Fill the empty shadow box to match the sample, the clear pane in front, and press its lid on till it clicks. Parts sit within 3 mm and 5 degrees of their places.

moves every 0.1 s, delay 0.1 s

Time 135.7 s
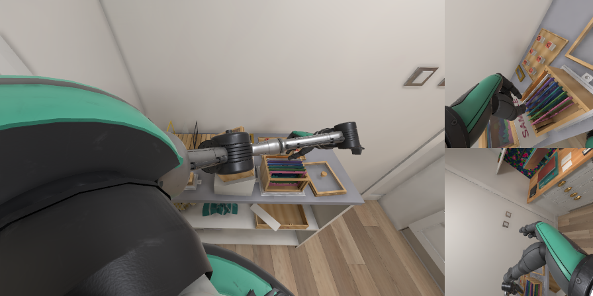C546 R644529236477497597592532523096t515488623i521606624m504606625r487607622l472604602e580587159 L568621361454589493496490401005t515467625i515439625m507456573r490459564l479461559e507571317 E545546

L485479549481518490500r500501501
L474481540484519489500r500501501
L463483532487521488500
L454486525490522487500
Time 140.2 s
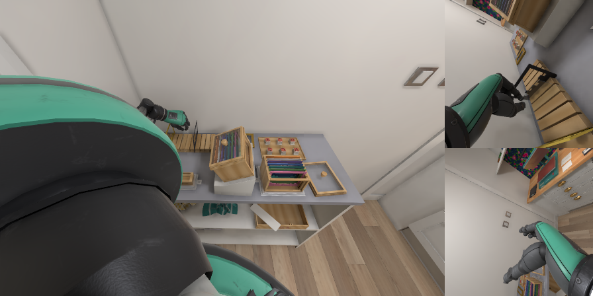C546 R644529236477497597592532523096t515488623i521606624m504606625r487607622l472604602e580587159 L451639416509590542401510500000t515461625i517444626m507456574r490460566l479461560e432578319 E545546

L500498500t500498499
L500491500t500494498i501507497m500500499r500500498l500500499
L500483500t501491497i501503498m500500497r500500497l501500497
L500476500t500492497i500502498r500500497
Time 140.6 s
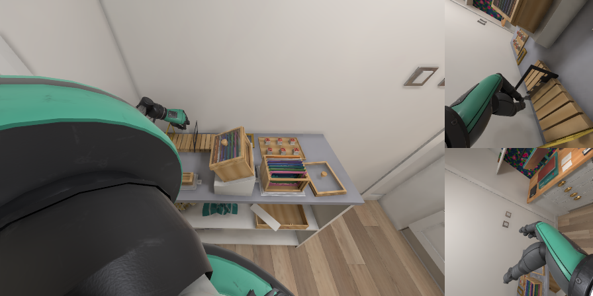C546 R644529236477497597592532523096t515488623i521606624m504606625r487607622l472604602e580587159 L451636416509590542401510500000t515461625i517448626m507456573r490460565l478461559e431578319 E545546

L500471500m500500497r500500497l501499497
L500463499m500500497r500500497
L502455499
L510453499501499499500t501492498i500501499m500500497r500499498l500499498
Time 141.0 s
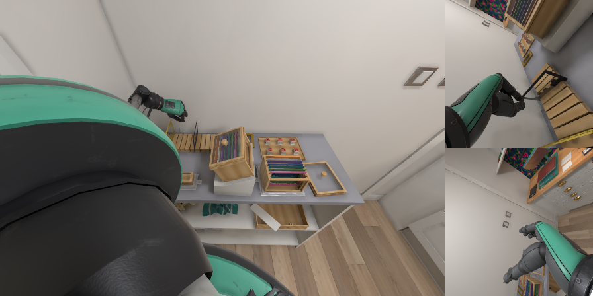C546 R644529236477497597592532523096t515488623i521606624m504606625r487607622l472604602e580587159 L451622416509590543400510500000t515461625i517448626m507456569r490460561l479460555e427577317 E545546

L520458498501496499500
L538474497502491498500e497506491
L554491496503487498500
L561499495503486497500
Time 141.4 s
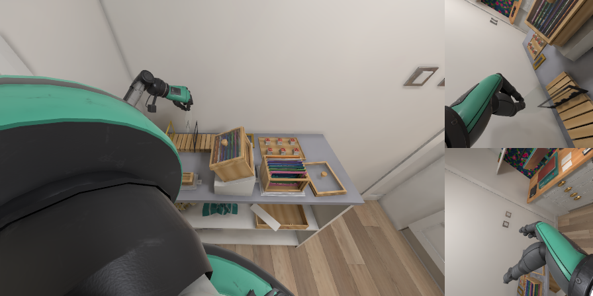C546 R644529236477497597592532523096t515488623i521606624m504606625r487607622l472604602e580587159 L463607416506589545401511490000t515461625i517448626m507456567r490459560l479459554e424577314 E545546

L562500495503486497500
L562500495504486497500
L562500495504485497500
L562500493503484497500e533521500
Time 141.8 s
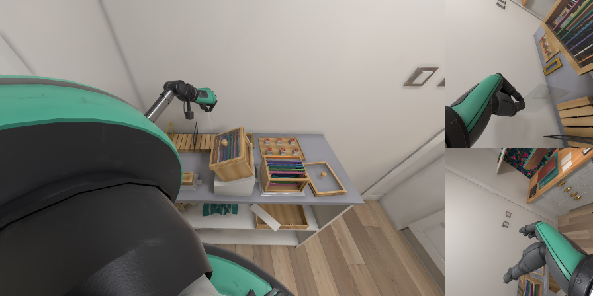C546 R644529236477497597592532523096t515488623i521606624m504606625r487607622l472604602e580587159 L489608414498587550406515470000t515461625i517448626m507456567r490459560l479459554e429583312 E545546

L562499490503484498500e543524499
L562499487503482498500e551523496
L561498486502481498500e557520494
L560498484502480498500
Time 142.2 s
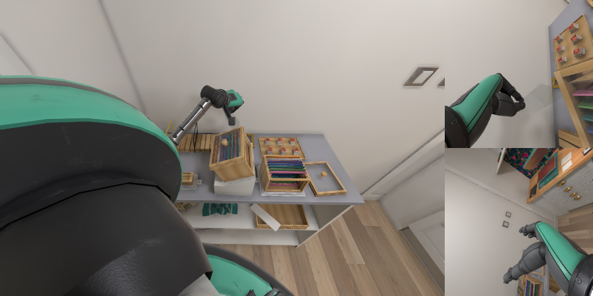C546 R644529236477497597592532523096t515488623i521606624m504606625r487607622l472604602e580587159 L515607409487585551417519447000t515461625i517448626m507456567r490459560l479459554e446592311 E545546

L560500481501479498500
L559499478500478498500
L559499476500478499500e556491500
L559499475499478499500e546480513
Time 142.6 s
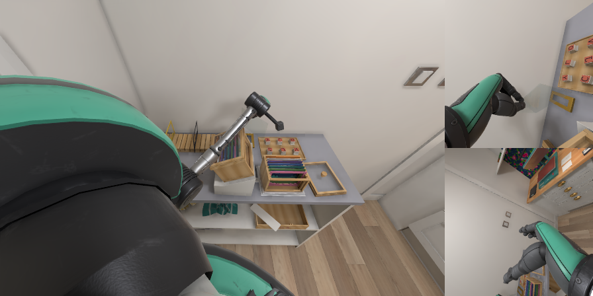C546 R644529236477497597592532523096t515488623i521606624m504606625r487607622l472604602e580587159 L540607400475586545439522424000t515461625i517448626m507456567r490459560l479459554e473596308 E545546

L556499473499478498500e544472518
L549499466499478498500e543471514
L540498459498478499500e541472507
L527499451497480499500e535482495
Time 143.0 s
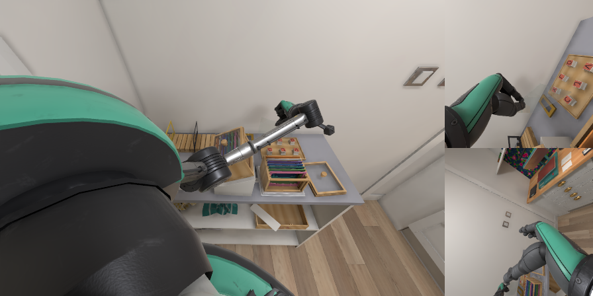C546 R644529236477497597592532523096t515488623i521606624m504606625r487607622l472604602e580587159 L562607386463587533468522408000t515461625i517448626m507456567r490459560l479459554e493586313 E545546

L515498445496483499500t502491497r499499499
L504499443495486499500
L496500445495489499500
L493500452495491500500
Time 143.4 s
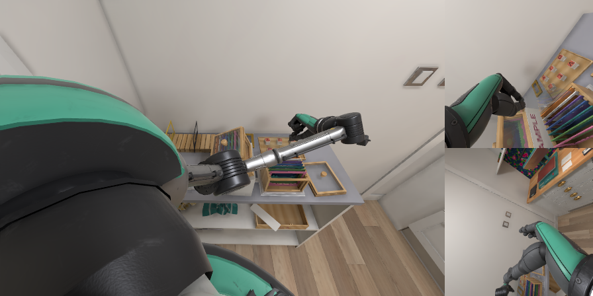C546 R644529236477497597592532523096t515488623i521606624m504606625r487607622l472604602e580587159 L567606363458589520491518402000t515460625i516448626m507456567r490458559l479459554e504583308 E545546

L494500461496493500500
L496501472497495500500e506509478
L497502481497496500500e507508474
L498501490e505504484
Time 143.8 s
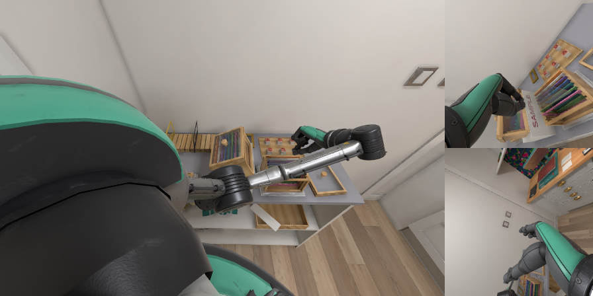C546 R644529236477497597592532523096t515488623i521606624m504606625r487607622l472604602e580587159 L566606347458590512501513401000t515460625i516448626m507456567r490458559l479459554e505587299 E545546

hold
L499500500500500501500
hold
Li500501499l501501500
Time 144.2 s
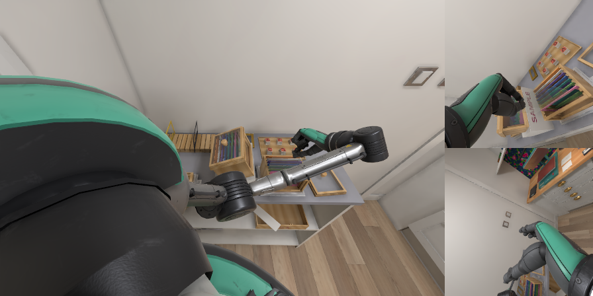C546 R644529236477497597592532523096t515488623i521606624m504606625r487607622l472604602e580587159 L565606345457590510502513401000t515460625i516448626m507456567r490458559l479459554e507588296 E545546

Lt501494498
L500500500
hold
Ll501501500
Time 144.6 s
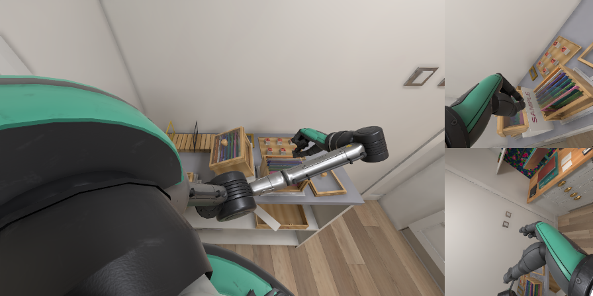C546 R644529236477497597592532523096t515488623i521606624m504606625r487607622l472604602e580587159 L565606345457590510502513401000t515461625i516448626m507456567r490458559l479460554e507588296 E545546

hold
hold
hold
hold
hold
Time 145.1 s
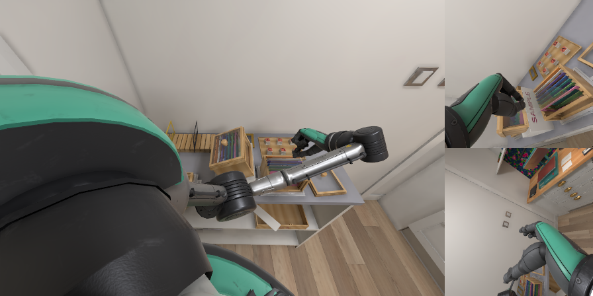C546 R644529236477497597592532523096t515488623i521606624m504606625r487607622l472604602e580587159 L565606345457590510502512401000t515461625i516448626m507456567r490458559l479461554e507588296 E545546

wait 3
L503504498500499499500
L506508496500498499500
L507509496499497500500e505496501
L505507498499497499500e504496504
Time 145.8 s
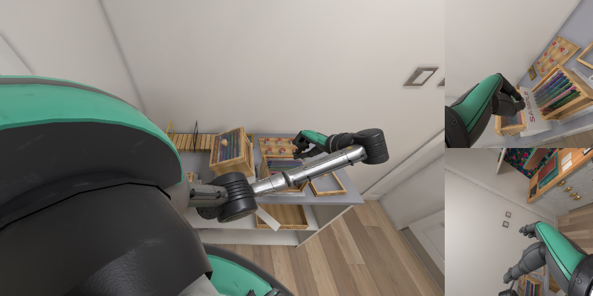C546 R644529236477497597592532523096t515488623i521606624m504606625r487607622l472604602e580587159 L566608344457590510504512401000t515461625i516448626m507456567r490458559l479461554e508588295 E545546

L503504499e502498502
L501501500
L500500500
hold
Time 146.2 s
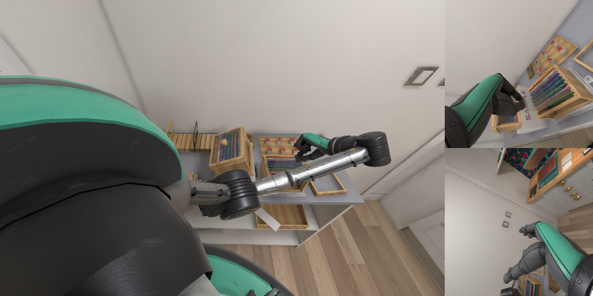C546 R644529236477497597592532523096t515488623i521606624m504606625r487607622l472604602e580586159 L568610344458590508506512401000t515461625i516448626m507456567r490458559l479461554e509586296 E545546

hold
L500503500501499500500
L500506500e498500503
L500507499e497499505
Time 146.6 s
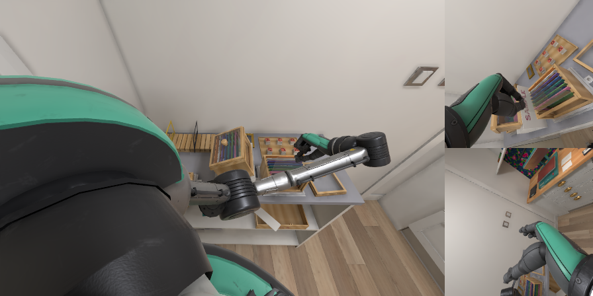C546 R644529236477497597592532523096t515488623i521606624m504606625r487607622l472604602e580587159 L568611344458590508507512401000t515461625i516448626m507456567r490458559l479461554e509586295 E545546

L499506500e497499505
L500506500e498500504
L500506500e498500504
Le498500503
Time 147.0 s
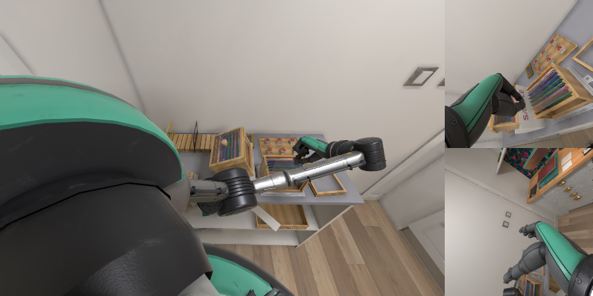C546 R644529236477497597592532523096t515488623i521606624m504606625r487607622l472604602e580587159 L568614344458590508507513401000t515461625i516448626m507456567r490458559l479461554e508586297 E545546

L500501500
hold
hold
hold
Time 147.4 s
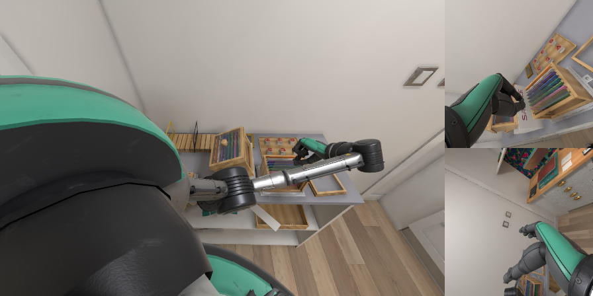C546 R644529236477497597592532523096t515488623i521606624m504606625r487607622l472604602e580587159 L568615344458590508507513401000t515461625i516448626m507456567r490458559l479461554e507586298 E545546

L500506500e498500504
L500514499e496500507
L499522500e495499508
L499527500e496498508
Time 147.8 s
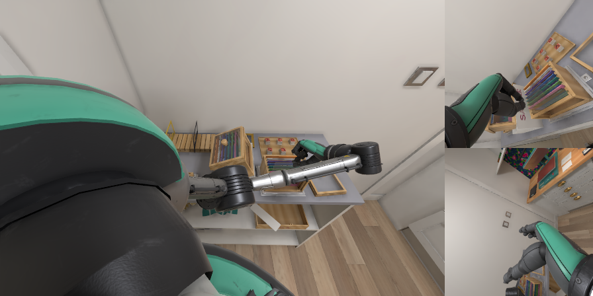C546 R644529236477497597592532523096t515488623i521606624m504606625r487607622l472604602e580587159 L568618343457590508507513401000t515461625i516448626m507456567r490458559l479461554e506586300 E545546

L500529500e497498506
L499527500e498499504
L500520499e499500503
L500514499e500499502
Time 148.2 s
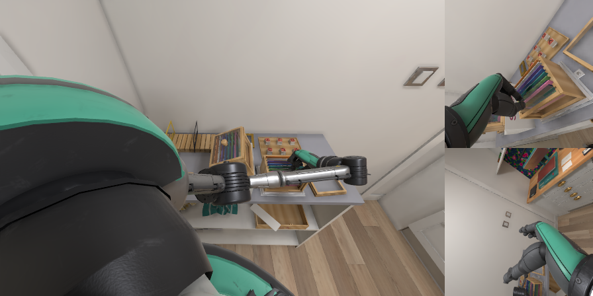C546 R644529236477497597592532523096t515488623i521606624m504606625r487607622l472604602e580587159 L568630343457590509507513401000t515461625i516448626m507456567r490458559l479461554e505586302 E545546

L500512500
L500509500499500500500
hold
L500501499
